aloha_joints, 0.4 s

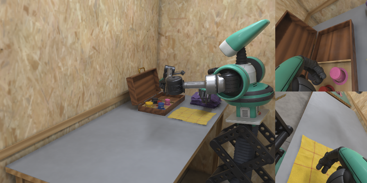R joints 65 83 -66 143 101 -56 -27, 291 -135 108, -8 1 -100, 16 99 0, 32, tips 15 24 124, 24 70 126, 6 70 125, -10 40 66, -22 39 60. L joints 88 20 -79 83 70 -60 14, 575 -63 133, 1 1 -100, -66 75 0, 30, tips 15 -24 124, 24 -69 125, 6 -70 125, -10 -40 66, -21 -39 60. Torso joints 226. Base. Camera -377 1721 690, 54 -80 -26, -82 -57 2
[1.543, 0.357, -1.382, 1.451, 1.225, -1.048, 0.251, 0.31, 0.015, -0.024, 0.124, 0.024, -0.069, 0.125, 0.006, -0.070, 0.125, -0.010, -0.040, 0.066, -0.021, -0.039, 0.060, 1.142, 1.452, -1.151, 2.493, 1.756, -0.970, -0.469, 0.33, 0.015, 0.024, 0.124, 0.024, 0.070, 0.126, 0.006, 0.070, 0.125, -0.010, 0.040, 0.066, -0.022, 0.039, 0.060, 0.226, 0.000, 0.000, 0.000]

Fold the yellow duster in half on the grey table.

[1.478, 0.420, -1.382, 1.563, 1.304, -1.008, -0.003, 0.31, 0.015, -0.024, 0.124, 0.024, -0.069, 0.125, 0.006, -0.070, 0.125, -0.010, -0.040, 0.066, -0.020, -0.039, 0.060, 1.096, 1.304, -1.206, 2.497, 1.661, -1.010, -0.493, 0.33, 0.015, 0.023, 0.125, 0.024, 0.070, 0.125, 0.006, 0.070, 0.125, -0.010, 0.040, 0.067, -0.022, 0.039, 0.060, 0.226, 0.000, 0.000, 0.000]
